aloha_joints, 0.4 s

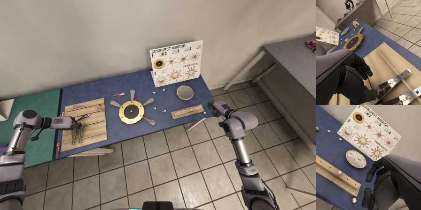R joints -6 33 121 33 -65 3, 470 -351 134, 13 3 -99, 96 25 14, 4, tips 15 33 108, 22 60 110, 5 43 74, -11 40 66, -27 38 60. L joints 3 60 74 97 -86 -93, 366 560 72, 0 0 -100, -23 97 0, 30, tips 15 -24 124, 22 -70 125, 5 -70 125, -11 -40 66, -27 -38 59. Torso joints 634. Base. Head 0 66. Camera 220 0 786, 41 0 -91, 0 -100 0
[0.057, 1.039, 1.292, 1.690, -1.507, -1.623, 0.32, 0.015, -0.024, 0.124, 0.022, -0.070, 0.125, 0.005, -0.070, 0.125, -0.011, -0.040, 0.066, -0.027, -0.038, 0.059, -0.104, 0.581, 2.112, 0.581, -1.136, 0.050, 0.04, 0.015, 0.033, 0.108, 0.022, 0.060, 0.110, 0.005, 0.043, 0.074, -0.011, 0.040, 0.066, -0.027, 0.038, 0.060, 0.634, 0.000, 0.000, 0.000, 0.001, 1.150]

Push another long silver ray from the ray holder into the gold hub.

[-0.040, 1.019, 1.287, 1.701, -1.430, -1.689, 0.30, 0.015, -0.025, 0.124, 0.023, -0.068, 0.125, 0.005, -0.069, 0.124, -0.011, -0.040, 0.067, -0.027, -0.038, 0.060, -0.104, 0.581, 2.111, 0.581, -1.136, 0.050, 0.04, 0.015, 0.033, 0.108, 0.022, 0.061, 0.110, 0.005, 0.043, 0.075, -0.011, 0.040, 0.067, -0.027, 0.037, 0.059, 0.634, 0.000, 0.000, 0.000, 0.001, 1.150]
